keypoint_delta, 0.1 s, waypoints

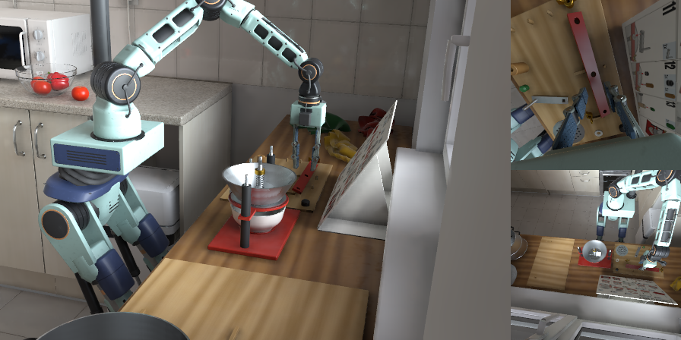R 171 589 1693, 0 100 0, 95 0 -30, 41. Base. Camera 663, 1 34 94, 100 -3 0

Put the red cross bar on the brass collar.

R500519497496500503506500500 B500501500
